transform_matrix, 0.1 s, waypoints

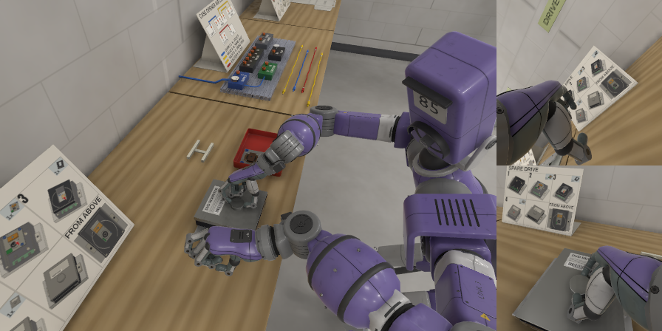R 572 125 917, -1 47 -88, 100 0 -1, 21, tips 17 22 107, 17 72 107, 6 45 62, -10 43 56. L 569 366 1020, 47 33 -82, -85 -8 -52, 32, tips 16 -15 108, 16 -79 109, 6 -44 74, -10 -40 66. Base. Camera 411 643 1603, 18 -70 -69, -96 -28 4
right matrix: 0.001 1.000 -0.010 0.572 0.881 0.004 0.473 0.125 0.473 -0.010 -0.881 0.917; gripper: 0.021; thumb: 0.017 0.022 0.107; index: 0.017 0.072 0.107; middle: 0.006 0.045 0.062; ring: -0.010 0.043 0.056
left matrix: 0.236 -0.848 0.474 0.569 -0.940 -0.077 0.332 0.366 -0.245 -0.524 -0.815 1.020; gripper: 0.032; thumb: 0.016 -0.015 0.108; index: 0.016 -0.079 0.109; middle: 0.006 -0.044 0.074; ring: -0.010 -0.040 0.066
base: 0.000 0.000 0.000

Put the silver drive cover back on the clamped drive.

right matrix: 0.002 1.000 -0.006 0.573 0.873 0.001 0.488 0.125 0.488 -0.007 -0.873 0.916; gripper: 0.025; thumb: 0.017 0.020 0.107; index: 0.017 0.075 0.108; middle: 0.006 0.045 0.063
left matrix: 0.236 -0.848 0.475 0.569 -0.940 -0.076 0.332 0.366 -0.245 -0.525 -0.815 1.020; gripper: 0.031; thumb: 0.015 -0.015 0.108; index: 0.017 -0.079 0.108
base: -0.001 -0.001 0.000
